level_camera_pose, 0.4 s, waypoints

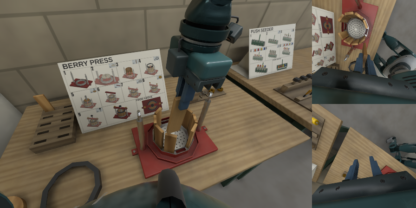R 526 207 302, 0 100 0, -39 0 -92, 33. L 57 194 215, -8 100 1, 34 4 -94, 9. Base. Head 5 43. Camera 491, 0 68 73, 100 0 0
R631552326500600500461500408033 L514548304492600501534504406009 B500500500 E500500

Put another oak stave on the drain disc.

L525568306493600502534505406000
